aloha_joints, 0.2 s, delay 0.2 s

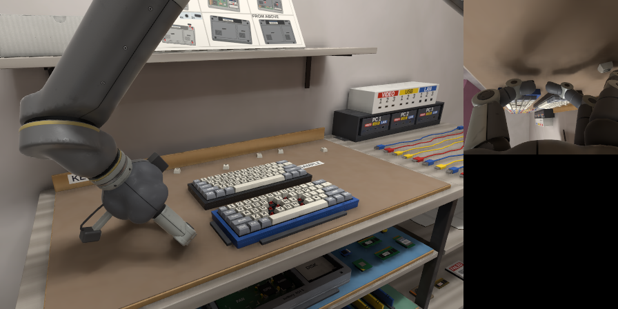R joints -12 44 13 96 -67 79 39, 594 54 33, -2 -58 -82, 98 -16 9, 17, tips 0 -21 158, 30 125 156, 0 19 160, -30 122 159. Torso joints 686. Base. Camera 203 349 352, 61 -71 -35, -76 -65 -2
[-0.212, 0.760, 0.221, 1.677, -1.172, 1.374, 0.679, 0.11, 0.000, -0.021, 0.158, 0.030, 0.125, 0.156, 0.000, 0.019, 0.160, -0.030, 0.122, 0.159, 0.686, 0.000, 0.000, 0.000]

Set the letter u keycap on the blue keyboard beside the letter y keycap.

[-0.213, 0.743, 0.219, 1.668, -1.167, 1.399, 0.648, 0.11, 0.000, -0.022, 0.158, 0.030, 0.124, 0.157, 0.000, 0.019, 0.159, -0.030, 0.125, 0.156, 0.686, 0.000, 0.000, 0.000]
